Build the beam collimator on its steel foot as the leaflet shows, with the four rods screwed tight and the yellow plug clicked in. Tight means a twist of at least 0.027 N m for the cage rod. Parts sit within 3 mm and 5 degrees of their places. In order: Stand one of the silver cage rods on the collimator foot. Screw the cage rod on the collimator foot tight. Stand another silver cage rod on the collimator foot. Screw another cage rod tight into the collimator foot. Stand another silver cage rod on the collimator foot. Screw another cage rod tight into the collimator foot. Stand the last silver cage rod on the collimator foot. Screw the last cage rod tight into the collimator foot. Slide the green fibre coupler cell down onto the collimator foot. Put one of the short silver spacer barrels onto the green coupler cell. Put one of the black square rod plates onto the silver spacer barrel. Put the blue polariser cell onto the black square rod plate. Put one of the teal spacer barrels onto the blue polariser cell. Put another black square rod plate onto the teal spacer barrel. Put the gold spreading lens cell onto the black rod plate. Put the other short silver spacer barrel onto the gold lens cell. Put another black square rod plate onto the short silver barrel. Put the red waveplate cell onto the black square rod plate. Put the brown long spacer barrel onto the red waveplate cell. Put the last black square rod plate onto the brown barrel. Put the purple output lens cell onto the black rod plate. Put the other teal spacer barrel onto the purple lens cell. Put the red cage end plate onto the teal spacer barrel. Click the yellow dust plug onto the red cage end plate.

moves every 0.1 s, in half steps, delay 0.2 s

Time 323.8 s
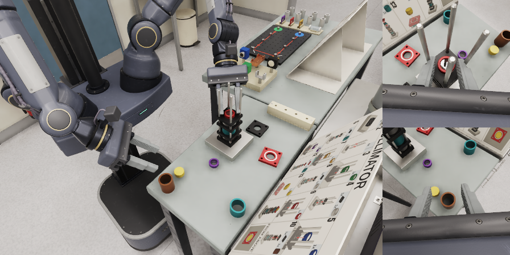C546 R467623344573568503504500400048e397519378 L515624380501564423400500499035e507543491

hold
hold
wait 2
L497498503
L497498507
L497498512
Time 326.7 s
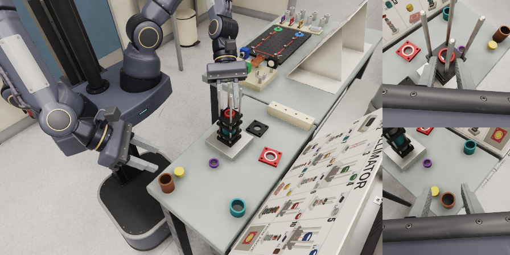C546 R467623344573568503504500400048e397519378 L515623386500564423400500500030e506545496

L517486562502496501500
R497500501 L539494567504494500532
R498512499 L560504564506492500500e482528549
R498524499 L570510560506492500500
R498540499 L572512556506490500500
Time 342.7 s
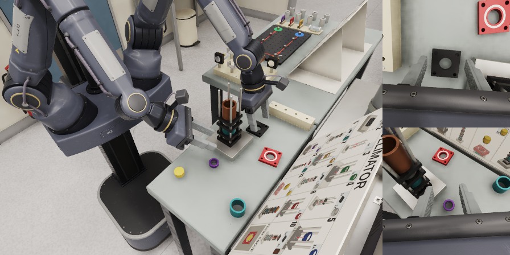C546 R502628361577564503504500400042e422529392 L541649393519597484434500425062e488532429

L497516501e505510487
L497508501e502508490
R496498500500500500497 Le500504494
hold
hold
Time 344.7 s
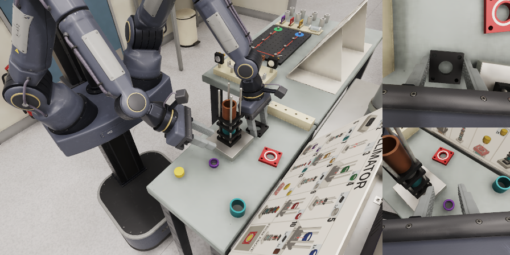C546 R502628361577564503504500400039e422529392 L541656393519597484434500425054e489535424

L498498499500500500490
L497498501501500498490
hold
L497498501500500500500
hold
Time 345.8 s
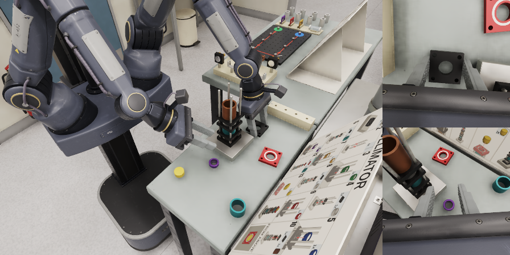C546 R502628361577564503504500400039e422529392 L541655393519597483434500425053e488535425

L494440565500502500500e472460551
L491444579e476460566
L481446581
L467444573
L449446559502502501500
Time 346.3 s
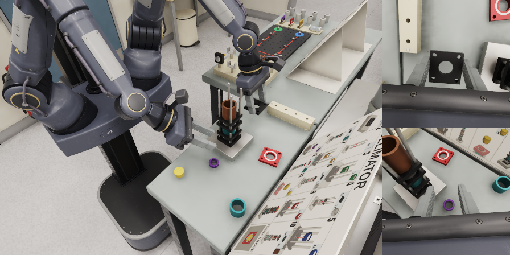C546 R502628361577564503504500400039e422529392 L540640405519597483434500425053e480525435

L434446548
L435454531
L445462518
L451466512
L443460496500502500500e429490513
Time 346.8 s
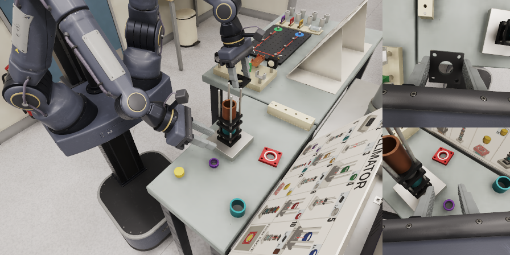C546 R502628361577564503504500400039e422529392 L528626420519597483433500426053e465515456

L431452473e399494472
L430446455e384504445
L433448448e385514438
L451446436500502500500e403524426
L474448424e429530416
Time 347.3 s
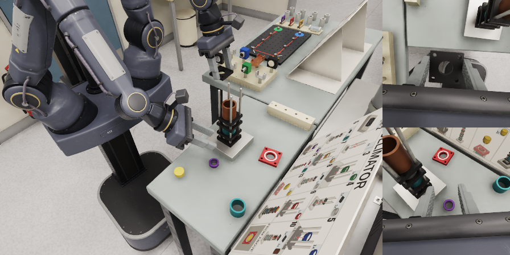C546 R502628361577564503504500400039e422529392 L512615417519597483432500426053e443514456

L490454420500502500500e456532414
L499460426e482524436
L501466435500502500500
L501472451e501514468
L501480468e496514468
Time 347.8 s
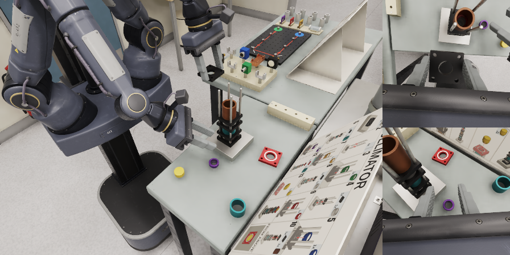C546 R502628360577564503504500400039e422529392 L505602398519597483431501427053e426521437

L498488480e494514474
L500492489e496508483
L499496497e501504492
Le501500498
hold
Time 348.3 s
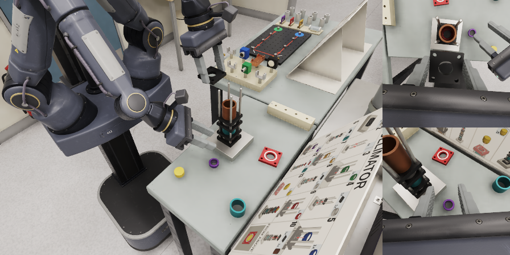C546 R502628361577564503504500400039e422529392 L506598389519597483431501428053e424524430

hold
L508500492
L522502479
L534504471499502502500
L538504466
L535504469
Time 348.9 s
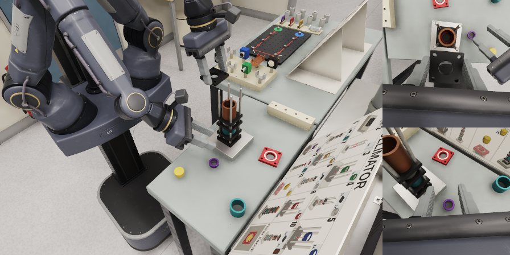C546 R502628361577564503504500400039e422529392 L508598387519597483431501428053e427525428

L527504477
L514506487499500497500
L507508494e512498498
L500506500e510496507
hold
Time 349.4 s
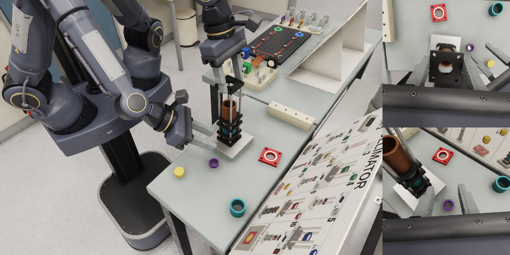C546 R502628361577564503504500400039e422529392 L516600380518597483430500428053e435526421

L497498501
hold
hold
hold
L497500501
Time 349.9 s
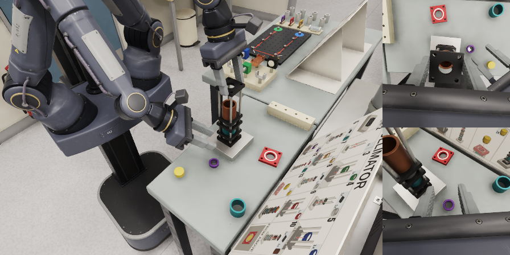C546 R502628361577564503504500400039e422529392 L517601379518597482430500428053e436526422

L497504501
L497506503
L498506504
L499506502
L499506502
L497506501
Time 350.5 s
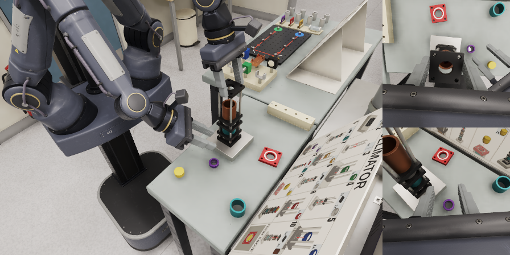C546 R502628361577564503504500400039e422529392 L516602380518597482430500428053e436526421

L497504501
hold
hold
L497510501
L497524501
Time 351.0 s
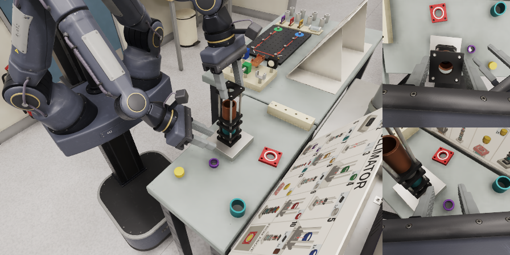C546 R502628361577564503504500400039e422529392 L517604380518597482430500428053e437526421

L499532502e514500497
L497534501e516498498
L499528502e511500494
L497522501
L497514501
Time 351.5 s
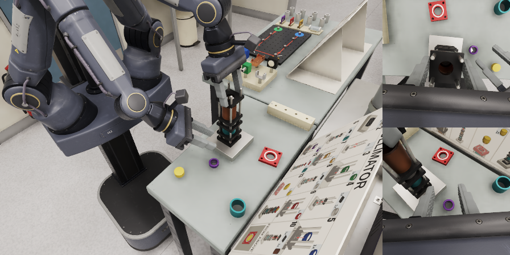C546 R502628361577564503504500400039e422529392 L517610380518597483430500428053e439526420

L497508501
hold
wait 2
L499500502500500500514
L499500502500500500509
hold
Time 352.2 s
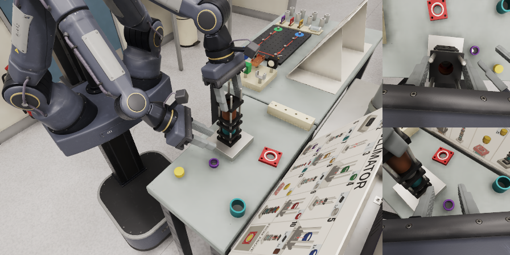C546 R502628361577564503504500400039e422529392 L516614380518597482430500428053e439527419

hold
L497498501
hold
hold
hold
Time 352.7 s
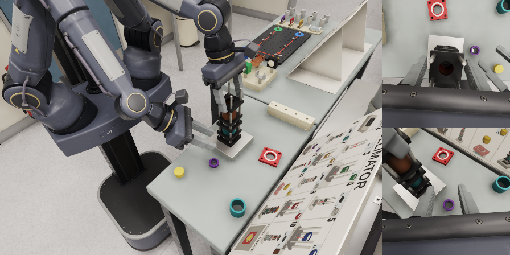C546 R502628361577564503504500400039e422529392 L516614379518597483430500428062e440527419

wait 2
L489496511
L478494521
L467492532
L457490540
L452482551500504500500
L460480559500510500500
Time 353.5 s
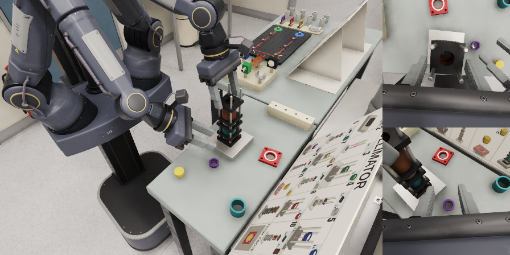C546 R502628361577564503504500400039e422529392 L513614383518597482430500428062e436525423

L488486558500522500500
L520494554502532501505
L540498549502536501500
L543500547500538500500
L550502530500536500500
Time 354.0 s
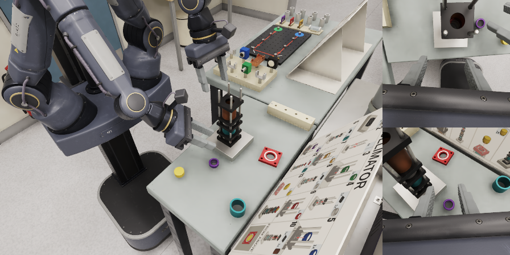C546 R502628361577564503504500400039e422529392 L508610397516597480420500439062e435518438

L561504515500536500497
L570508504500538500500
L573510496500538500500
L569512486500536500507
L566514473498536499500
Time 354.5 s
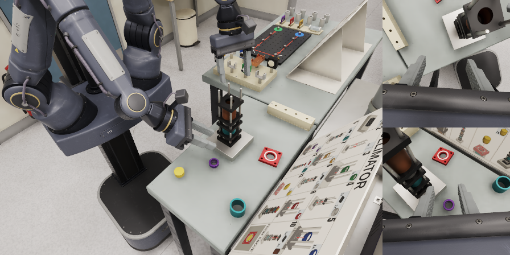C546 R502628361577564503504500400039e422529392 L524612404507597476404500471067e457516445

L558520455499536497500
L551524441499538497500
L546528433498538499500
R497502501 L540528430498536499500
R497512501 L519532423500536500500
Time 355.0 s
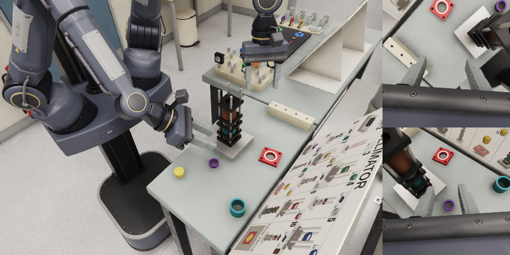C546 R502628361577564503504500400039e422529392 L541617394499597475400500505064e476524433

R497524501 L498534417500536500500
R498538499 L487534418498534499500
R498546499 L485530427498530499500
R497542501e538534507 L487524443498524499500
R497534501 L489520454498518499500
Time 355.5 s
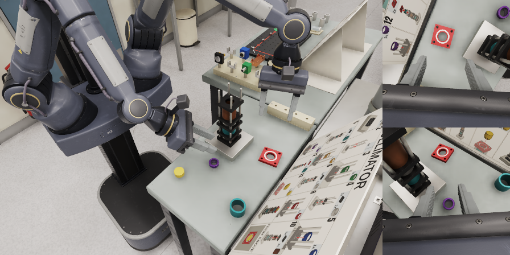C546 R502634361577564503504500400039e426532392 L545626373490597477408499538064e487537420

R497524501 L491512470498512499500
R497512501 L494506482500508500500
hold
R497500501
hold
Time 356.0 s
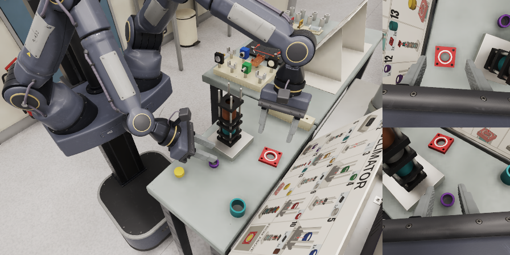C546 R502642361577564503504500400039e433538393 L543631362486597478415500552064e489543414

hold
R498514499
R498528499
R497536501
R497536501
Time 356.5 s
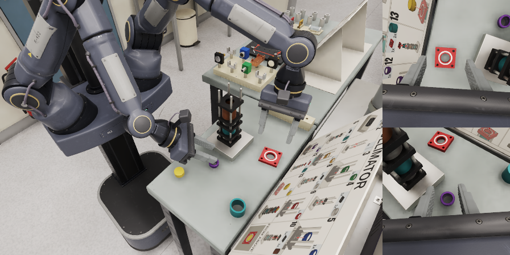C546 R502644361577564503504500400039e434539393 L543631362486597478415500553064e490544413

R497530501
R497524501
R497516501
R497508501
R498502499
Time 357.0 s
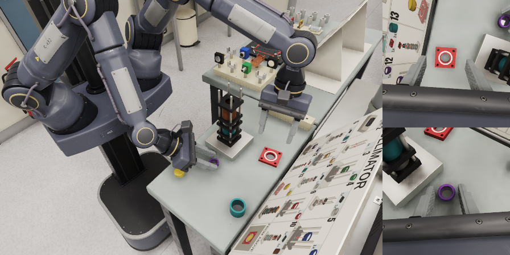C546 R502653361577564503504500400039e440546393 L543631362486597478415500552064e490544414

R498500499
hold
hold
R497498501498500499462
hold
hold
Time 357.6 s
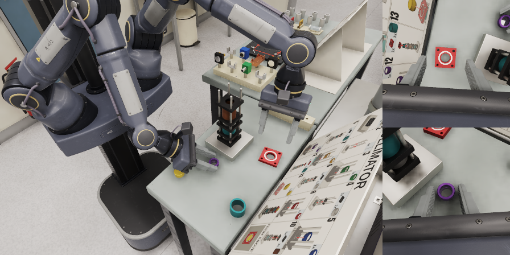C546 R502654361577564503504500400039e441547393 L543631362486597478415500552064e490544414

hold
hold
hold
hold
hold
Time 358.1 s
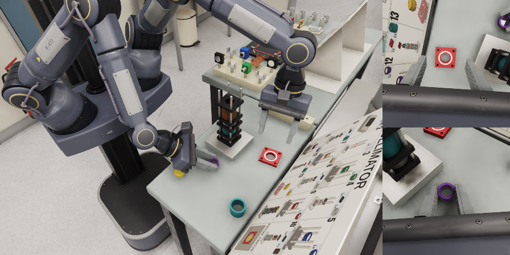C546 R502654361577564503504499400029e441547393 L543631362486597478415499552064e490544413

R497480501
R497458503502500501500e475470502
R494434508
R492418514
R489408521500502500500
R486400527
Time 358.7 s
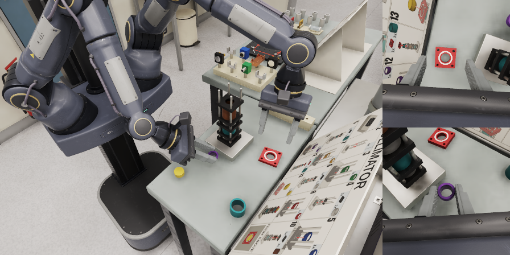C546 R502643362577564503504500400029e436541394 L543631362486597478415499552064e490544414

R485398531e406434506
R485396531
R485400531500502500500 L498498499
R487400531
R491408531e420472499
